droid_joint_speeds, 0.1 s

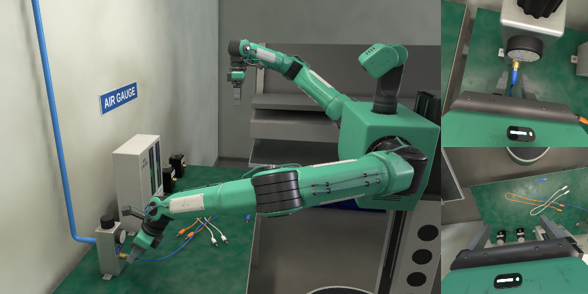R joints 127 45 -99 94 -62 105 -129, 553 -252 445, 0 0 -100, 0 100 0, 110. L joints 95 34 -122 69 83 -38 -139, 827 306 64, 53 -3 -85, -5 -100 1, 28. Torso joints 573. Camera 455 1135 734, 12 -93 -34, -99 -12 1

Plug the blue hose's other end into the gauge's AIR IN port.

[-0.14, 0.02, -0.03, 0.21, 0.11, -0.27, 0.69, 0.36, 0.27, 0.21, 0.02, 0.44, -0.13, -0.21, 0.19, 0.74, 0.000]
